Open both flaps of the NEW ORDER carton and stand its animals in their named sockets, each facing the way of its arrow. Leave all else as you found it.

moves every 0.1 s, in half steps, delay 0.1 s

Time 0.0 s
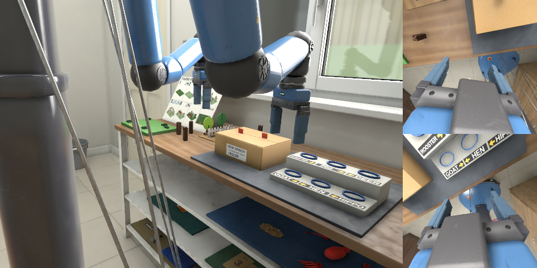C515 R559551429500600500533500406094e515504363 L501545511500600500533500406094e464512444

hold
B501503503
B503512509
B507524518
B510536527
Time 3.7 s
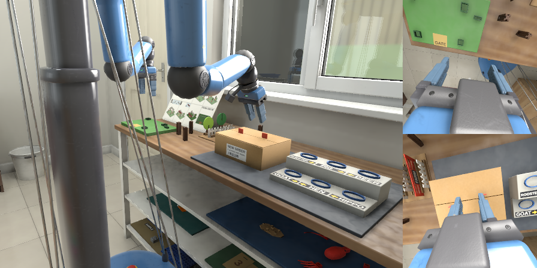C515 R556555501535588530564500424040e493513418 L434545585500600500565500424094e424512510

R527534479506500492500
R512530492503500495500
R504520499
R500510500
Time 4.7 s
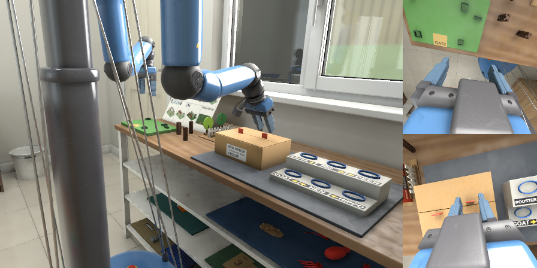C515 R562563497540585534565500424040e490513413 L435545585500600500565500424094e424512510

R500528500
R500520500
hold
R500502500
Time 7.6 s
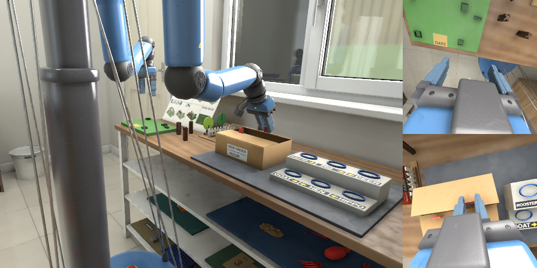C515 R565560500540585534564500424024e494513418 L434545585500600500565500424094e424512510

R533472528480500525500
R533482528462502547500
R531486526459500550500
R525492522465500544514
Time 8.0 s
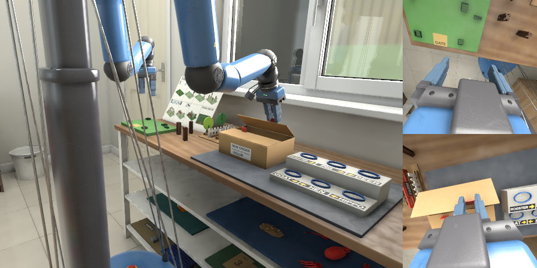C515 R572555506520597516564500423024e512507439 L434545585500600501565500424094e424512510

R514494511480500525500
R502494501494500508500
hold
R494496495
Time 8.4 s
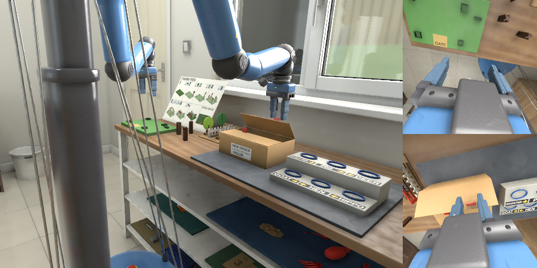C515 R575554508503600503564500423038e520502447 L435545585500600500565500424094e424512510

R478494482505500494500
R458494465509500489500
R441502451514500483500
R433512445515500481500
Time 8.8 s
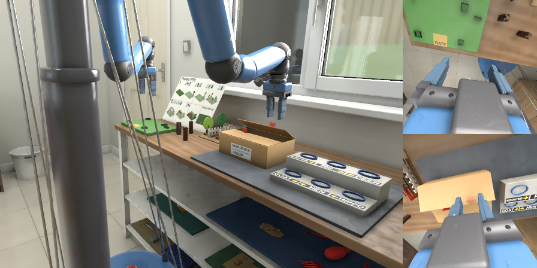C515 R569553503509599508564500423038e509509435 L435545585500600500565500424094e424512510

R444534454512500484500
R467552472509500489500
R504532507
R537498541
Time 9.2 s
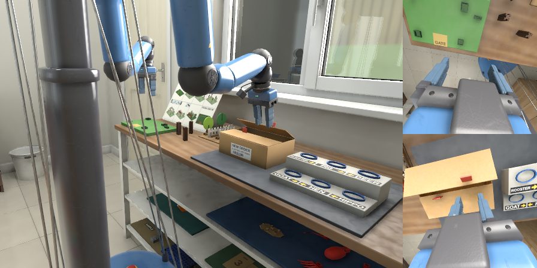C515 R559561494520597516564500423038e499512424 L434545584500600501565500424094e424512510

R559476564
R561476570
R559496570
R554520567
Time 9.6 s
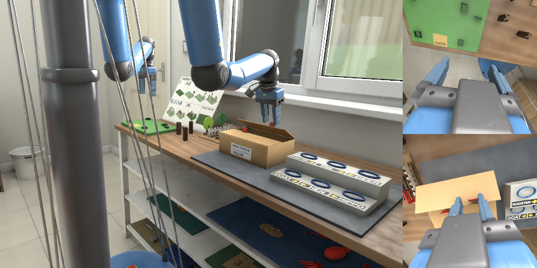C515 R570557506519597516564500423038e508509435 L435545585500600500565500424094e424512510

R541538554
R529546539
R516540525
R506526513
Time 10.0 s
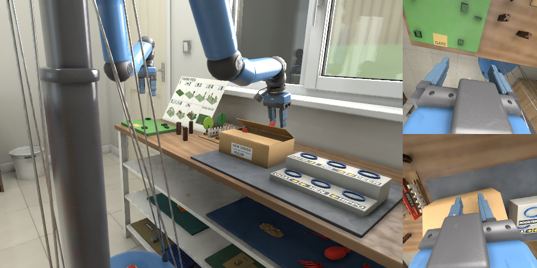C515 R580566519519597516564500423038e519502448 L435545585500600500565500424094e424512510

R495504504500500500500
R484482496497500505500
R465464488492500509500
R442454482489500512500
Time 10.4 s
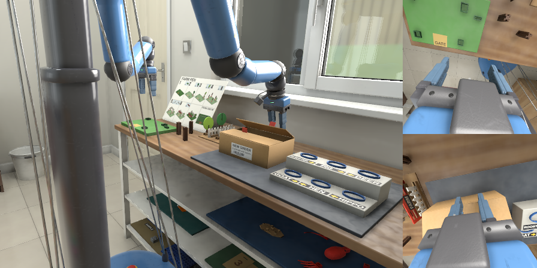C515 R578565520517597515564500423038e518502448 L435545585500600500565500424094e424512510

R416462479488500514500
R394476475488500516500
R386490474488500516500
R386498476489500514500
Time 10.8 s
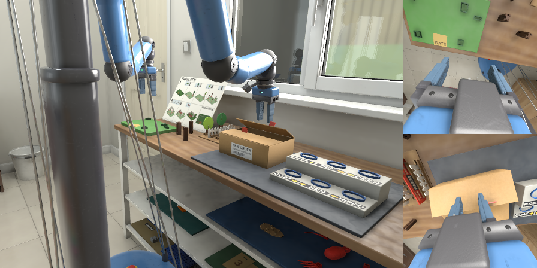C515 R561558516508599507564500423038e512505445 L435545585500600500565500424094e424512510

R409512481490500509500
R438522487494500508500
R467524493
R486520496499500502500
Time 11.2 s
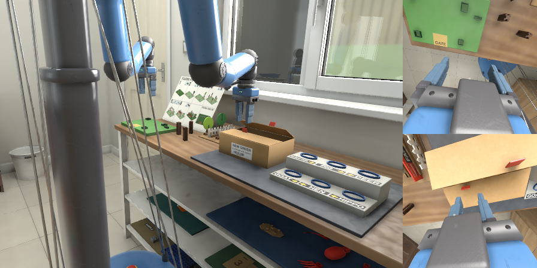C515 R542560512501600501564500424038e505508441 L434545585500600500565500424094e424512510

hold
R498502501
hold
hold
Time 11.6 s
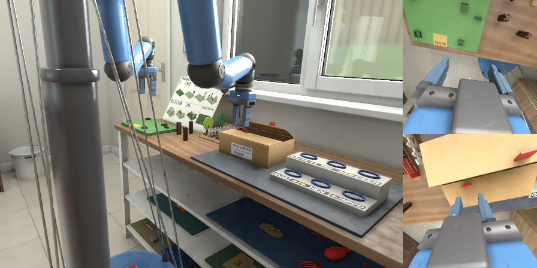C515 R540563511500600500564500423038e504508440 L435545585500600500565500424094e424512510

hold
R513500494506500492500
R526502490514498483500
R539502484522496475500
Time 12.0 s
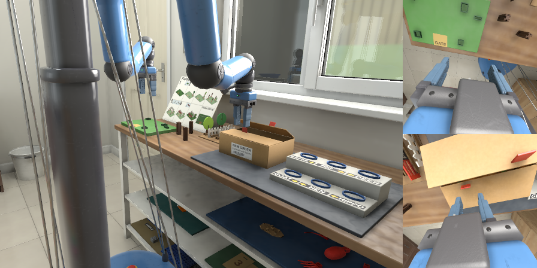C515 R543563510506600505565500424038e503510436 L435545585500600500565500424094e424512510

R548502479528494469500 L499498498
R547506484528494469500
R543510491527496471500
R540514501522498475500
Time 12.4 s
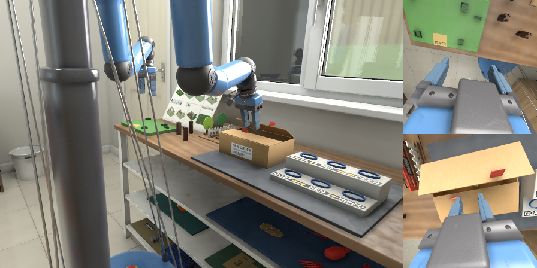C515 R552564507525594523568500426038e498512426 L434545585500600500565500424094e424512510

R534516509517500480500
R527502513
R521484515502500499500
R522470518493500506500
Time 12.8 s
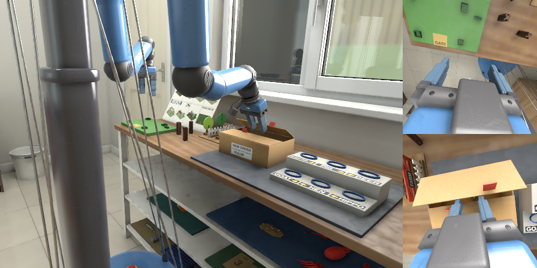C515 R558565509535588532568500427038e496513422 L434545585500600500565500424094e424512510

R523464522489500512500
R529462527484500517500
R534466530482500518500
R529474529486500515500
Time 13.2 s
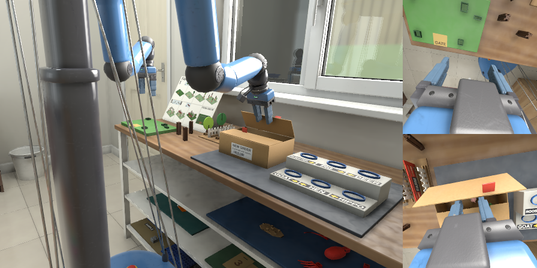C515 R564558514526594524568500427038e503510432 L434545585500600500565500424094e424512510

R523484522489500512500
R512492511494500508500
hold
hold
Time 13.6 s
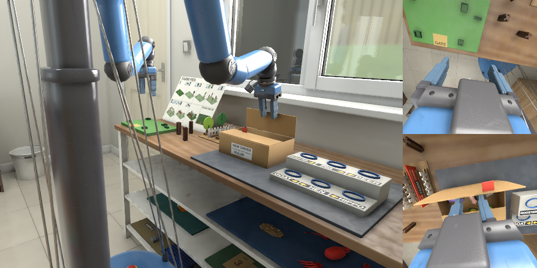C515 R569555518518597518568500427038e512506443 L435545585500600500565500424094e424512510

R499500498
hold
hold
hold
hold
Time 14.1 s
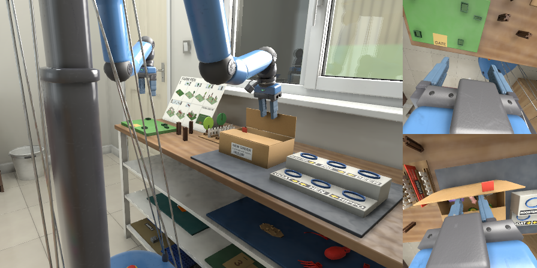C515 R568555518519597518568500427038e512506443 L434545585500600500565500424094e424512510

R515504514
R529512529
R541522540
R546536541
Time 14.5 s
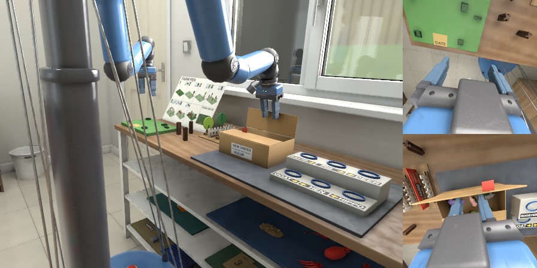C515 R572556521519597518568500427038e514504446 L434545585500600501565500424094e424512510

R538544535
R526544524
R517534514
R506518507
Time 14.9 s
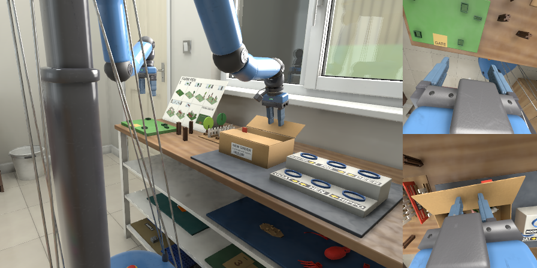C515 R580567529518597517568500427038e523497456 L435545585500600500565500424094e424512510

R496498499498500501500
R485482492495500504500
R466466485492500509500
R446456479489500514500
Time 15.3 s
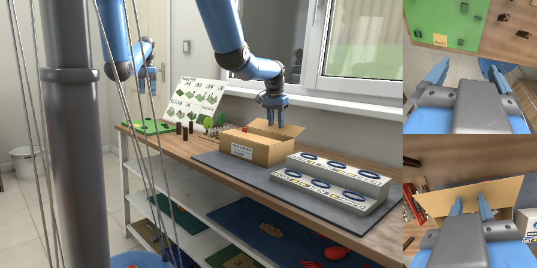C515 R579566529517597516568500427038e522497456 L435545585500600500565500424094e424512510

R422462469488500514500
R403476462486500515500
R394488461488500514500
R397498462489500512500
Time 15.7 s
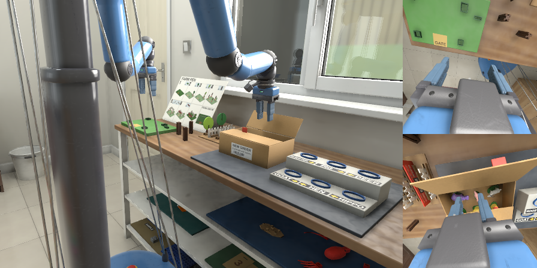C515 R563558523508599507568500427038e515502452 L435545585500600500565500424094e424512510

R420514470490500509500
R446524481494500508500
R472522490
R489516497499500502500
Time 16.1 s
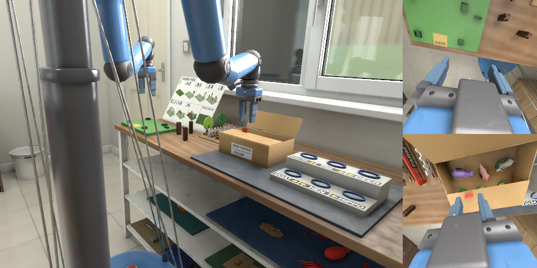C515 R546561516501600501568500427038e508506445 L434545585500600500565500424094e424512510

R496510499
hold
R499500498
hold
hold
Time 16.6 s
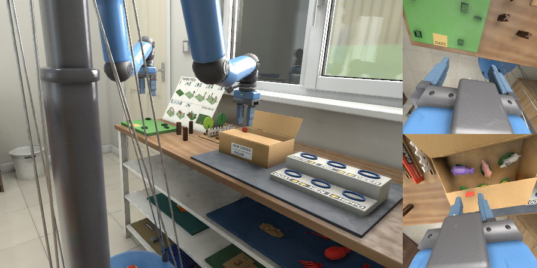C515 R544563516500600500568500427038e507506445 L434545585500600500565500424094e424512510

hold
R500514500
R499528498
R499526498
R499518498
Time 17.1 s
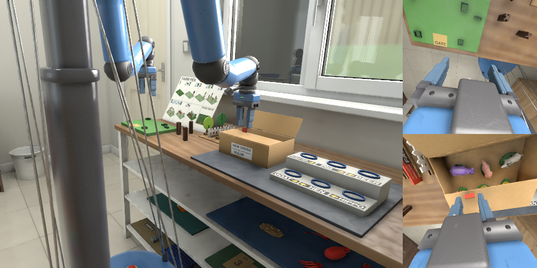C515 R544566516500600500568500427038e507506445 L435545585500600500565500424094e424512510

R500510500
hold
hold
R500498500500500500485
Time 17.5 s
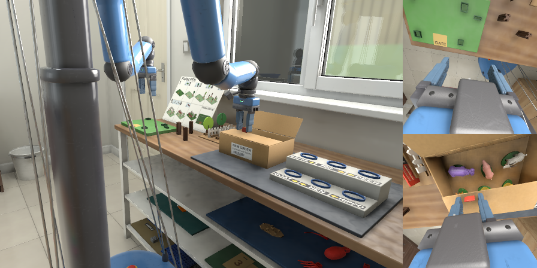C515 R544569515500600500568500427038e507506445 L434545585500600500565500424094e424512510

hold
hold
hold
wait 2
R497490497
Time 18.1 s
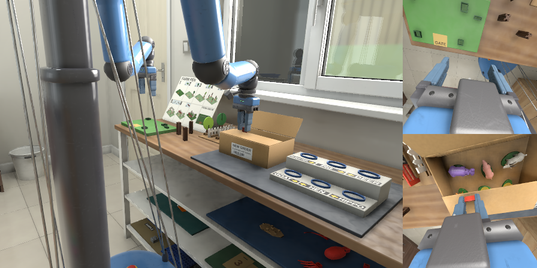C515 R544569515500600500568500427024e507506445 L434545585500600500565500424094e424512510

R494478493
R488466489
R482458482
R474458476501500498500
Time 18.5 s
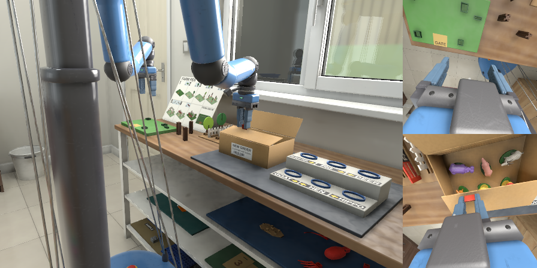C515 R543564514500600500568500427024e506507443 L435545585500600500565500424094e424512510

R471462471507500494500
R466472470525500474500
R466482469544500451500
R467488466548500446500
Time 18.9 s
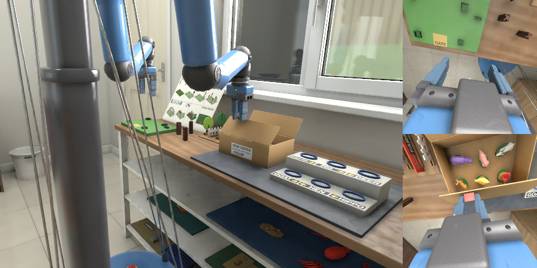C515 R537556509510599509568500427024e499511431 L435545585500600500565500424094e424512510

R470496469546500451514
R482500482530500468500
hold
R503502503502500499500
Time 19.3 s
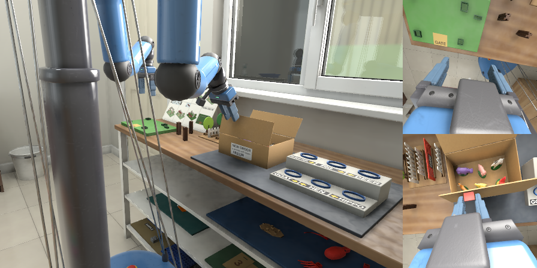C515 R531554502542582538568500427034e489512403 L434545584500600501565500424094e424512510

hold
R512496513492500509500
R531490526482500518500
R544488537476500526500
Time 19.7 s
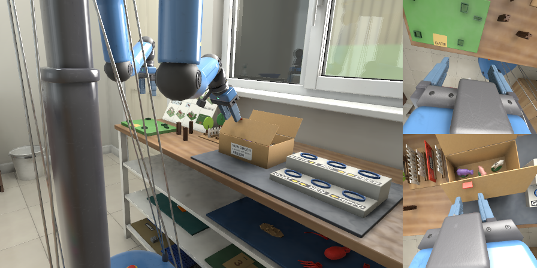C515 R532554504540584537568500427038e489512405 L435545585500600500565500424094e424512510

R549492539473500529500
R549498538471500529500
R547504532470500532500
R545508526472500531500
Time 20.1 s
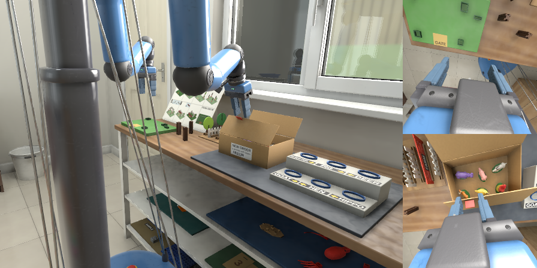C515 R542553512521596520568500427038e498512429 L434545585500600500565500424094e424512510

R542508523471500529500
R529526508471500529500
R514548490473500529500
R501552481480500523500
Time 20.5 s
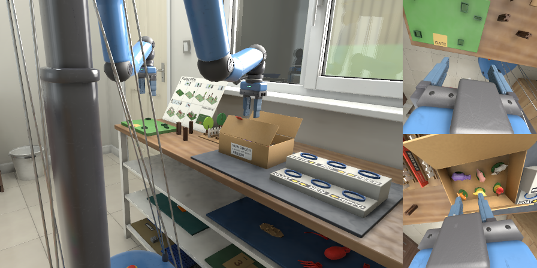C515 R551558516495600495568500427038e514502452 L435545585500600500565500424094e424512510

R496540480486500515500
R496524487492500509500
R498508494499500502500
hold
